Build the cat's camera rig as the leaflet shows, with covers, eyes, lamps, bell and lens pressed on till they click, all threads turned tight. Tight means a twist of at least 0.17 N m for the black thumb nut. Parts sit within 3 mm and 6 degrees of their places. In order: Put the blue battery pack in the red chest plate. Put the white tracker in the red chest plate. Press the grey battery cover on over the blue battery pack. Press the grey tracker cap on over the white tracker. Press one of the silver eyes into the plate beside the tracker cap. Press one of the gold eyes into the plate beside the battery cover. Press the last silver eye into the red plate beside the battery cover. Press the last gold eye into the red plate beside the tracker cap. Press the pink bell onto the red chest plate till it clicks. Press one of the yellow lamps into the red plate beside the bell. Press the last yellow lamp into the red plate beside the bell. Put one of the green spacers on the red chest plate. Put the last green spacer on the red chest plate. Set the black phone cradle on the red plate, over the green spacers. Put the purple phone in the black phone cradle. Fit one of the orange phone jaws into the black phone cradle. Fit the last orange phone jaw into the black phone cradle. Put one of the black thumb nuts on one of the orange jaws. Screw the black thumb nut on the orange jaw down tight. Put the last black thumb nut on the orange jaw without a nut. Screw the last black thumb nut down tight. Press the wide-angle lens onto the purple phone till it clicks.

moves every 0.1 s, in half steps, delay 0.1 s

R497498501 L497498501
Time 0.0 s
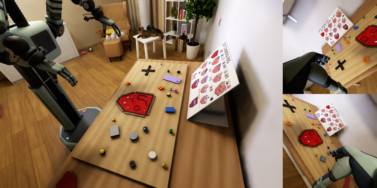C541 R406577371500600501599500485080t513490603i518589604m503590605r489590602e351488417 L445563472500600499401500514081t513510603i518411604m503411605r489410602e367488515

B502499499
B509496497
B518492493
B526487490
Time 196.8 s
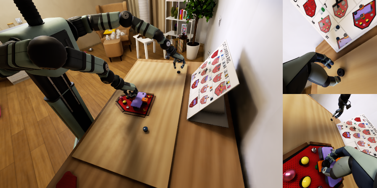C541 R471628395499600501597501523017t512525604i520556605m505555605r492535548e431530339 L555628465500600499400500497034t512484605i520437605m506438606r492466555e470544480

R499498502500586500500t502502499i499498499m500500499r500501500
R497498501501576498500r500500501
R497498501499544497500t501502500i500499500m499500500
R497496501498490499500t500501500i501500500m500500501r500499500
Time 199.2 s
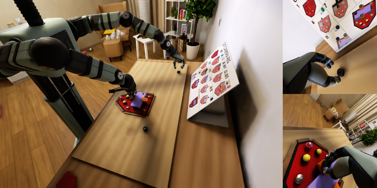C541 R472628395500600499514501599016t511526604i520555605m505554604r492534552e431531340 L555628465500600499400500497034t512484605i520437605m506438606r492466555e470544480

R495496502502616501500t504512497i499494499m500496499r500500498e488506471
R497496503502612501500t504509497i499496499m500497499r500500498
R497496501500604500500t504507498m500498499r500500498
R497498503500596500500t503505499i500498499m500499500r500501498
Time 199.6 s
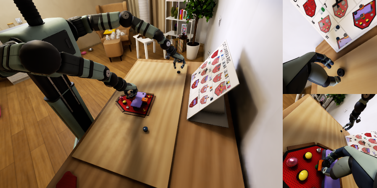C541 R472628395498600500584501555017t512525604i520556605m505554604r492534549e429531334 L555628465500600499400500497034t512484605i520437605m506438606r492466555e470544480

R497498503501594498500i500497499e529518567
R497498503499592497500t502510497i499495499m500497499
R497496501498586499500t503512497i499494499m500496499r500501499
R499496502500576500500t503512497m500495499
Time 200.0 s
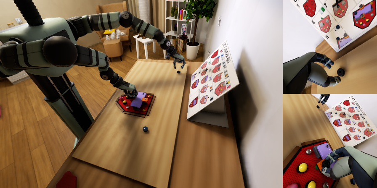C541 R471628395499600501599501489017t512525604i520556605m505554605r492535548e434534348 L555628465500600499400500497034t512484605i520437605m506438606r492466555e470544480

R497498501501554498500e509510564
R497498501499524497500t503511497m500496498
R498496499498506499500t503508498i500496499m500497499
Rt503506499i500497499m500498499
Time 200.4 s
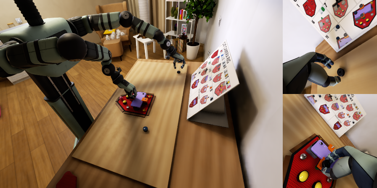C541 R471628395500600501591501459017t512525604i520556605m505554605r492536547e437536361 L555628465500600499400500497034t512484605i520437605m506438606r492466555e470544480

Rt503504499m500499500r500500501
R497498501i499498499
R497498501500496500500t502503500m501500500
R497498501500474500500t501501500i500499500m500499500
R498496499500448500500t500499500i501500500m500500499r500500499
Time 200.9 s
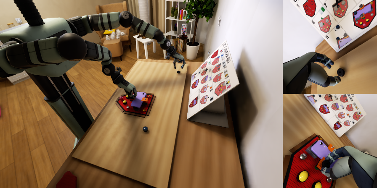C541 R471628395499600501591501459018t512524604i520556605m505555605r492536548e437536361 L555628465500600499400500497034t512484605i520437605m506438606r492466555e470544480

R498496499503428499500i501500500
R496498499503416499500i500501500m500501500
R496498499500410500500t500499500m500502500
R497498501500406500500t500497500i500503500m500504500e471494426
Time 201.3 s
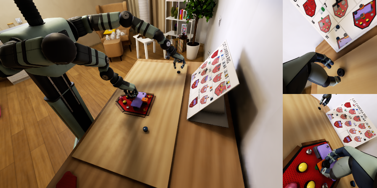C541 R472628395499600501600501508021t513523605i520557605m505555605r492536547e433531346 L555628465500600499400500497034t512484605i520437605m506438606r492466555e470544480

R497496501503402499500t500496500i500505500m500505500
R498498499503394499500t500496500i500503500m500503500r500499502
R499498497501388498500i500501500r500499504
R499500497500386500500r500499504
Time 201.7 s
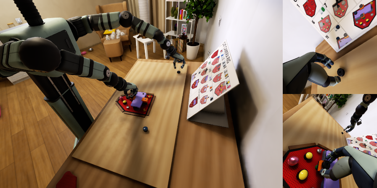C541 R472628395499600500568501574029t513519605i520561605m505560605r492536547e429530334 L555628465500600499400500497034t512484605i520437605m506438606r492466555e470544480

R498500499500386500500t500504500i500498500m500499500r500499507
R498500499500386500500t500506500i500495500m500496500r500499505
R498500499500392500500
R496500500499410502500i500495500m500496500
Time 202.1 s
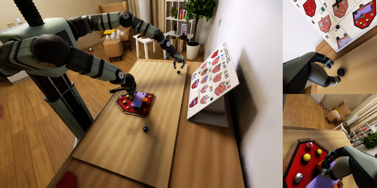C541 R472628395500600499487501599025t513521605i520559605m505559605r492534555e433531344 L555628465500600499400500497034t512484605i520437605m506438606r492466555e470544480

R496500500499440502500t500505499i499498500m500499500
R494500498500496500500t501515495i499493498m500495498r500500498
R494498498500548500500t502524491i498489496m500491496
R494498498500584500500t502519493i499491497m500493497r500500497e480486425
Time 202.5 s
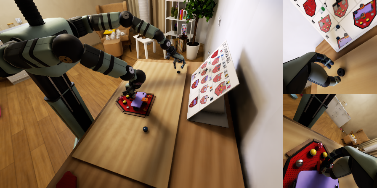C541 R472628395500600499449501586018t513525604i520556605m505555604r492534555e436534354 L555629465500600499400500497034t512484605i520437605m506438606r492466555e470544480

R494498500500604500500t504517494
R496496500500612500500t504516495m500494498r500500498
R495496502502614501500t504514496i499492498m500495499r500500498
R495496502502616501500t504513496i499493498r500500498
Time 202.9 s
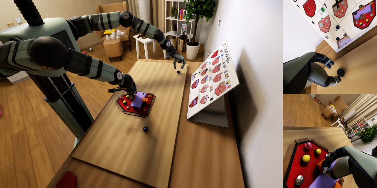C541 R472628395500600499519501598016t511526604i520555605m505554604r492534552e431531338 L555628465500600499400500497034t512484605i520437605m506438606r492466555e470544480

R495496502500614500500t504511497i499494499m500496499r500500498e497504492
R497498503500606500500t504509498i499496499m500497499r500500498
R497498503500598500500t504506498i499497499m500498499r500500498
R497498503500594500500t504505499m500499500r500501499
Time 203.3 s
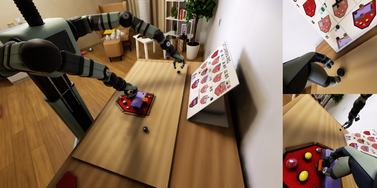C541 R472628395499600500586501551017t511525604i520555605m505555605r492534549e430530336 L555628465500600499400500497034t512484605i520437605m506438606r492466555e470544480

R497498503501592498500e531526579
R497498501499588497500t503507498i499496499m500498499r499501500
R497498501498578499500t503511497i499495499m500497499r499501499
R499496502498554499500t502507498i500496499m500498499r500501500
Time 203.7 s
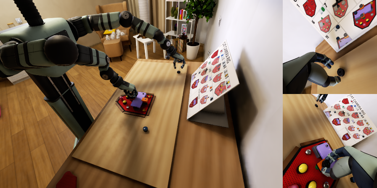C541 R471628395499600501599501485018t513525604i520556605m505555605r492535548e435534352 L555628465500600499400500497034t512484605i520437605m506438606r492466555e470544480

R499496502501502498500t500501500i500499500m500500501r501500500
R498496499501454498500t500499500i500501500m500501500
R498496499500428500500m500501500r500499500
R498496499500416500500t500499500i500501500m500502500
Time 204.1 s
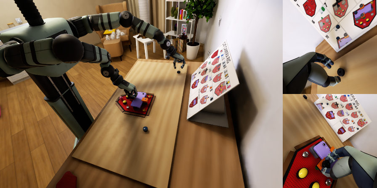C541 R472628395499600501598501480019t512524604i520556605m505555605r492535548e436535354 L555628465500600499400500497034t512484605i520437605m506438606r492466555e470544480

R496496500501412498500t500499500i500501500
R498496499501408498500t500496500i500504500m500504500e471498426
R498498499500402500500i500503500
R499500497502394501500i500501500m500502500
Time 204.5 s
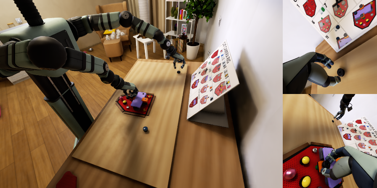C541 R472628395499600500590501544024t512522604i520558605m505558605r492535548e430531337 L555628465500600499400500497034t512484605i520437605m506438606r492466555e470544480

R501498498502388501500t500498500m500501500r500499503
R499498497500386500500i500501500r500499505
R496500499500386500500t500503500i500498500m500498500r500500507
R498502499502386501500t500505500i500495500m500496500r500500505
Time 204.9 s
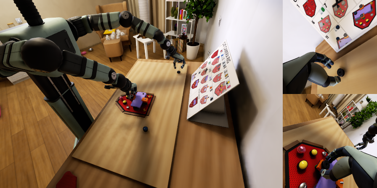C541 R472628395500600499528501596029t512519604i520560605m505560605r492534551e430530337 L555628465500600499400500497034t512484605i520437605m506438606r492466555e470544480

R498502499502392501500m500496500
R496500499500412500500t500502500i500499500m500499500
R494498498500446500500t501513496i499494498m500495498r500500499
R494498498500502500500t503524491i498488496m500489496r500500497
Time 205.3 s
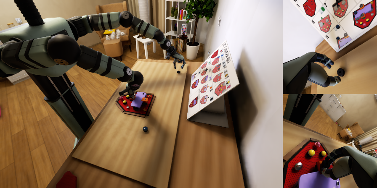C541 R472628395500600500452500588021t512523604i520557605m505556605r492534556e435534353 L555629465500600499400500497034t512484605i520437605m506438606r492466555e470544480

R494498498500552500500t503524491m500490496
R494498498500586500500t503523491i499487496m500491496e478486425
R494498500500606500500t503519493i499489497m500492497r500500498
R496496500500614500500r500500498
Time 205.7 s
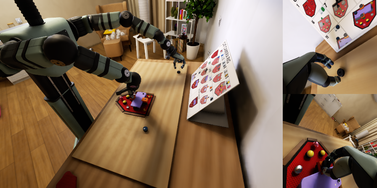C541 R472629395500600500479501598016t511526604i520555605m505554604r492534553e433532346 L555628465500600499400500497034t512484605i520437605m506438606r492466555e470544480

R496496500502614501500t505518494i498491498m499493498r500500498e475500443
R496496500502614501500t505514496i499493498m499495498r500500498
R495498502502614501500t504510497i499495499m500497499r500500498
R497498503500606500500t504507498i499496499m500498499r500500498e513508522
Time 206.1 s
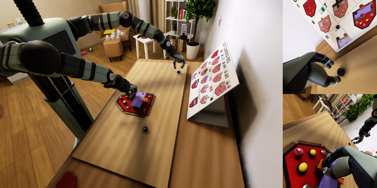C541 R472628395499600500560500580016t511526604i520555605m505554604r492534550e428531333 L555628465500600499400500497034t512484605i520437605m506438606r492466555e470544480

R497498503500598500500t503504499i499498499m500499500r500501498
R497498503500594500500i499497499m500499500
R497498501500592500500t503507499i499496499
R497498501500588500500t503511497i499494499m500496499r500501499
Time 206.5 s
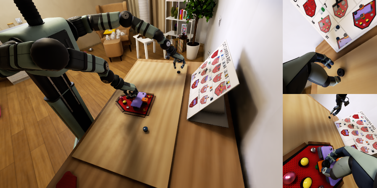C541 R472629395499600501599501517018t512525604i520556605m505555605r492534548e432532342 L555628465500600499400500497034t512484605i520437605m506438606r492466555e470544480

R497498501498578499500t503513496i499493498m500495498
R497498501498558499500r500501499
R497498501499530497500t503511497m500496499
Ri500494499
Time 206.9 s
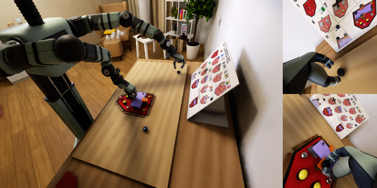C541 R471629395499600501593501462017t512525604i519555605m505554604r492536547e437537359 L555628465500600499400500497034t512484605i520437605m506438606r492466555e470544480

hold
R498498499500502500500t503510498m500497499
Rt503507498i499496499m500498499
Rt503504499i499498499m500499500r500500501
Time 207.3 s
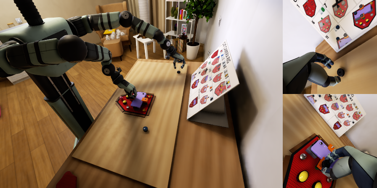C541 R471628395500600501591500458017t512525604i520555605m505554605r492536547e437537361 L555628465500600499400500497034t512484605i520437605m506438606r492466555e470544480

R497498501500490500500t502503500
R497496501500466500500t500501500i500499500m500499500r500500499
R498496499500442500500t500501500i501500500m500500499r500500499
R496496499500424500500t500500499i501500500m500501500
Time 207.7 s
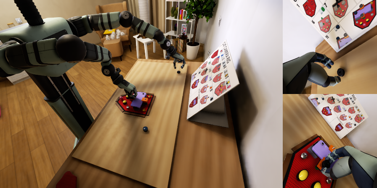C541 R472628395499600500595501469019t512524605i520556605m505554605r492536547e436536358 L555628465500600499400500497034t512484605i520437605m506438606r492466555e470544480

R496496500503414499500t500499500i500501500
R497496501503410499500i500501500m500502500
R498496499500408500500t500496500i500504500m500505500
R497498501500402500500t500496500i500504500m500506500r500499504
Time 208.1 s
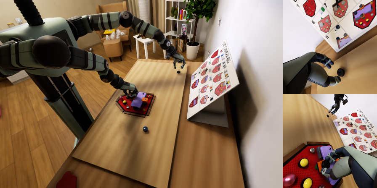C541 R472628395499600500596501529021t512523604i520557606m505556605r492536547e431531340 L555628465500600499400500497034t512484605i520437605m506438606r492466555e470544480

R498498499503394499500t500496500m500504500
R498498499503390499500i499501500m500501500r500499504e501510498
R499500497500388500500r500499505
R499502497500388500500t501504500i500496500m500497500r500499505
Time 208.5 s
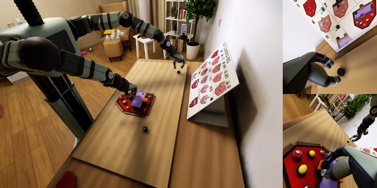C541 R472628395500600500547500588030t512519604i520561606m505561605r492535550e429530335 L555628465500600499400500497034t512484605i520437605m506438606r492466555e470544480

R498502499500388500500t501506500i500494500m500496500
R497502501500398500500i500494500m500496500
R496500500500418500500t500501500i500498500
R496498499499456502500t500506498i499496499m500498499
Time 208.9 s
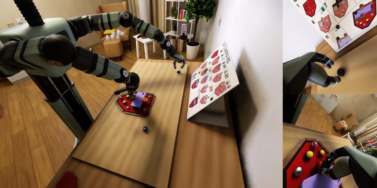C541 R472628395501600499467501594021t513523605i520557606m505558605r492534555e434533349 L555629465500600499400500497034t512484605i520437605m506438606r492466555e470544480

R496498499499510502500t501517494i499492497m500494497r500500498
R494498498500558500500t501518494i499491497m500494497
R494498498501592498500t500512497i499494498m500497499r500500497e479488423
R496496500500608500500t502513496i499493498m500495499
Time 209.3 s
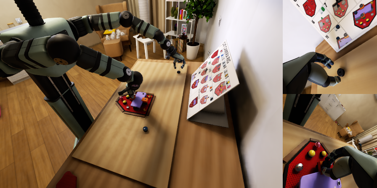C541 R472629395500600499468501595017t513525604i520555605m505555604r492534554e434533349 L555629465500600499400500497034t512484605i520437605m506438606r492466555e470544480

R497496501500610500500t503514495m500494498r500500498
R497496501501610498500t504516495i499492498m500493498r500500498
R497496501501612498500t504517494i498491497m500493497r500500498e489506474
R497496501502608501500t503519494i498489497m499491497r500500498
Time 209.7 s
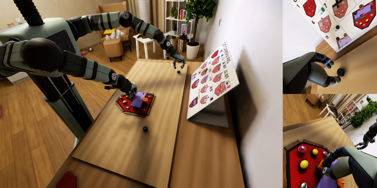C541 R472629395499600499548501588017t512525604i520554605m505556604r492534551e429530335 L555628465500600499400500497034t512484605i520437605m506438606r492466555e470544480

R497498501502600501500t503518494i498490497r500500498
R497498501498596499500t503516494m500492497r500501498
R498498499498592499500t503514496i499492498m500493498e531518573
R500498500498590499500t502512496i499493498m500495498r500501499
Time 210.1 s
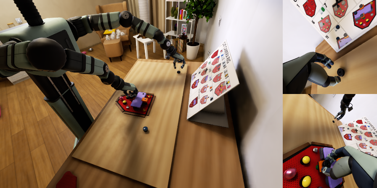C541 R471629395499600501596501528016t513526604i520554605m505555604r492534549e431531340 L555628465500600499400500497034t512484605i520437605m506438606r492466555e470544480

R500498500498584499500t502510497r500501499
R498498499498572499500t502509498i499495499m500496499
R498496499t501505499i500497499m500498499
R496496499498486499500t500501500i501500500m500499500r500499501
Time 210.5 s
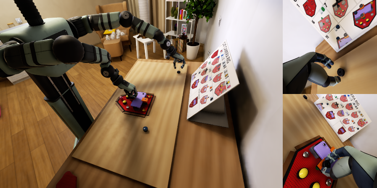C541 R472628395500600501595501468017t513525604i520554605m505555604r492535547e436536357 L555628465500600499400500497034t512484605i520437605m506438606r492466555e470544480

R497494497500444500500t501500500i500501500m500501500
R497496497500422500500
R496496499500412500500t499500500i499501500m500501500
R498498499500408500500t499499500i500501500m500502500e468490417
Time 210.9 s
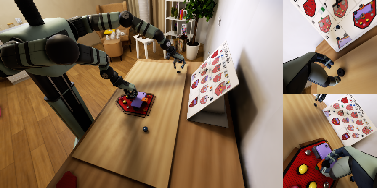C541 R471628395499600501600501499020t514523605i520556606m505556605r492535548e434533347 L555628465500600499400500497034t512484605i520437605m506438606r492466555e470544480

R497498501501406498500t499496500i500503500m500504500
R498498499501400498500i500503500m500504500
R500498500500392500500t500496500r500500502
R498500499502388501500r500499504
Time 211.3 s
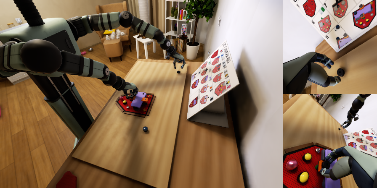C541 R472628395500600499576501564026t513520605i520559606m505560605r492534548e429530334 L555628465500600499400500497034t512484605i520437605m506438606r492466555e470544480

R499500497502386501500t500501500i500498500r500499507e518516531
R499502497500388500500t500505500i500494500m501497501
R498504499500390500500m501496501
R496502499500402500500m500495500
